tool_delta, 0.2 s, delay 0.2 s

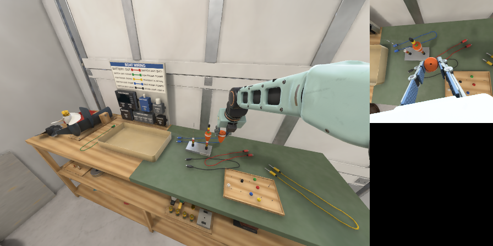R 190 374 507, 5 86 51, 100 -1 -8, 38. Camera 616, 0 53 85, 100 0 0

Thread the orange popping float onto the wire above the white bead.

R555417495506500491497
